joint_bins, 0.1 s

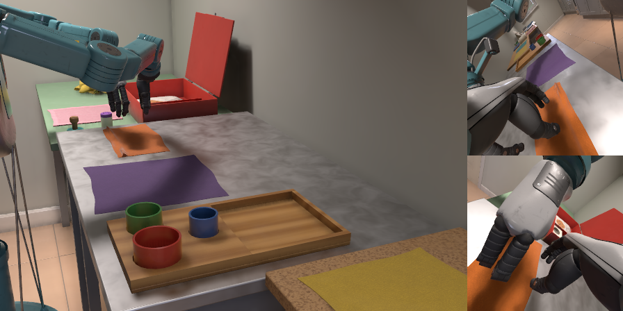R joints 70 14 -71 72 77 -59 -24, 531 29 99, 0 0 -100, 27 96 0, 46, tips 15 16 125, 21 78 126, 4 78 126. L joints 74 34 -84 99 87 -53 -27, 444 39 99, 0 0 -100, -7 100 0, 46, tips 15 -16 124, 21 -78 125, 4 -77 125. Torso joints 333. Base. Camera 35 -1470 498, 44 83 -34, 88 -47 0

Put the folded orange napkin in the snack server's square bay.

126 127 128 126 128 130 126 122 128 128 128 128 128 128 128 128 128 126 127 127 126 127 129 127 124 128 128 128 128 128 128 128 128 128 128 128 128 128
